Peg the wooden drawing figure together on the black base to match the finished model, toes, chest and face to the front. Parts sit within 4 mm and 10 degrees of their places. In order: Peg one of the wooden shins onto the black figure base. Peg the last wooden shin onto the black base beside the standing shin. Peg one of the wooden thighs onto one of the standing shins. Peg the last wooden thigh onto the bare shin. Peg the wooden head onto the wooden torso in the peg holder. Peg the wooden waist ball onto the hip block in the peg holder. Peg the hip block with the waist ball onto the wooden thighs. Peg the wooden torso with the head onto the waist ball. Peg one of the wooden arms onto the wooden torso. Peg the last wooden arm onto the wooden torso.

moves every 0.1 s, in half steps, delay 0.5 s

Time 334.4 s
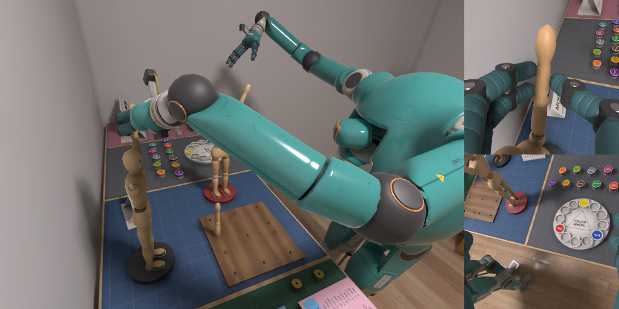C530 R511541533459567438436528572126t500425646i512574647m488574647e595542549 L450553375436546562575519563011t500515646i512488646m488487647e552553312

L501510502493500500500
L501508502495500499500
L500506500496500498500
hold
hold
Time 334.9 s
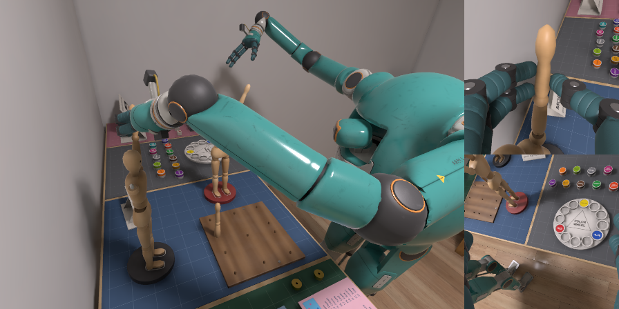C530 R511541533459567438436528572126t500425646i512574647m488574647e595542549 L450554375436547561575520563011t500515646i512488646m488487647e552553312

L500500500
hold
Lt500498499i500501500
Lt500499500m500501500
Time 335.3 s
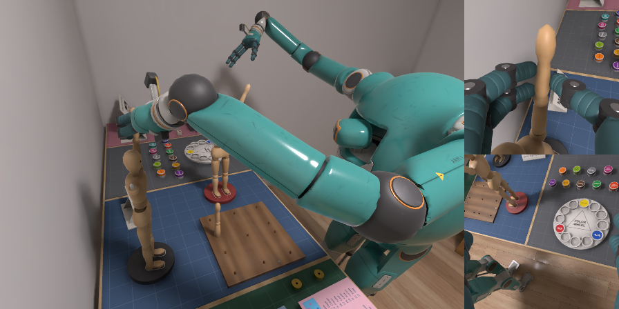C530 R511541533459567438436528572126t500425646i512574647m488574647e595542549 L450556375437550559575521562011t500515646i512488646m488487647e552552313

L499498503t500501500i500499500m500499500
L499496503t500502500i500498500m500498500
L500496500t500504500i500496500m500496500
L508492493t500505500i500495500m500495500
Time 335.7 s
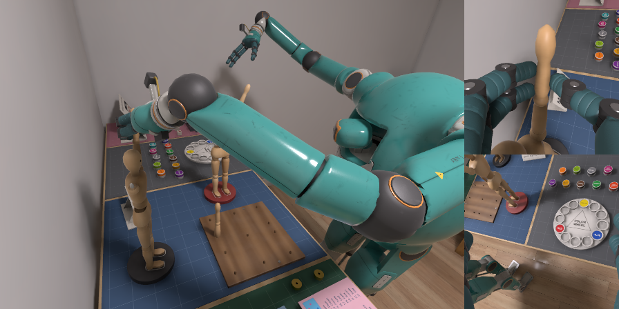C530 R511541533459567438436528572126t500425646i512574647m488574647e595542549 L450556375437550559575521562011t500515646i512488646m488487647e552552313

L519488484t500508500i500490500m500491500
L529482474t500506500
L536478470
L541480478
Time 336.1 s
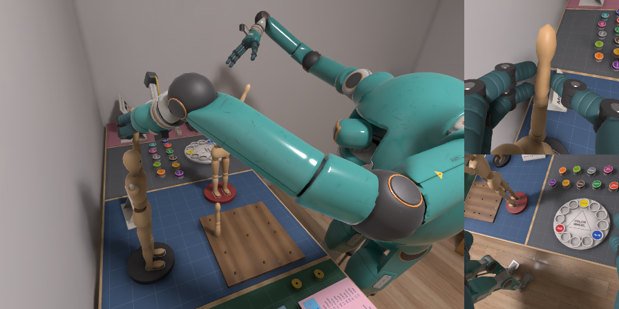C530 R511541533459567438436528572126t500425646i512574647m488574647e595542549 L450555375437550559575521562014t500517646i512487646m488485647e552552313

L542486489503498501500
L546508496506498503500
L551536500509496504500
L553564504512496505500
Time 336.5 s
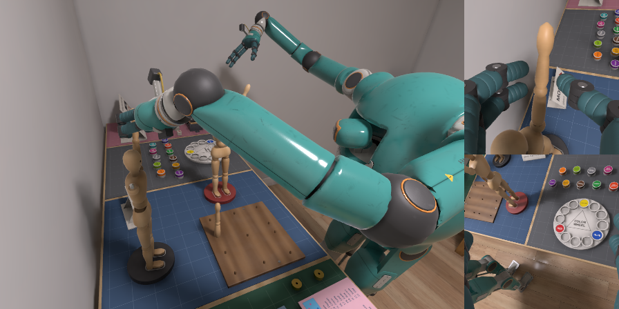C530 R511541533459567438436528572126t500425646i512574647m488574647e595542549 L454552371437550559575521563030t500524646i512478646m488477647e555551307

L554578505516496507500
L554588505517494506500
L554592505517494506500
L555592507517494506500
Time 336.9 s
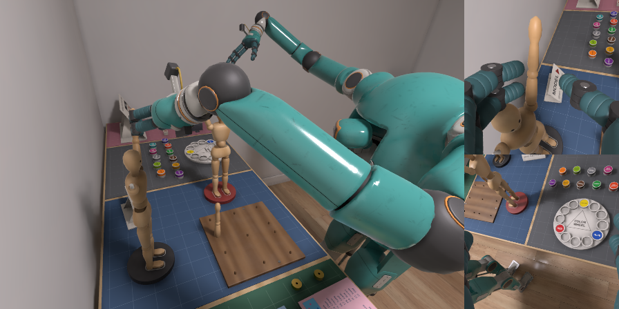C530 R511541533459567438436528572126t500425646i512574647m488574647e595542549 L464552369435547560574520564032t500525646i512476647m488476647e563554297

L555590507516494507500
L555588507516494507500
L552590506516494507500
L552592506517494506500
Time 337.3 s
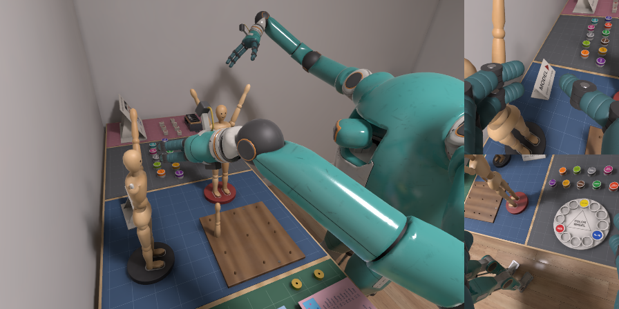C530 R511541533459567438436528572126t500425646i512574647m488574647e595542549 L475569370431537562570515570032t500525646i512476647m488476647e576567289

L555592507517494506500
L554590505516494507500
L552588506514494508500
L545580506512496505500
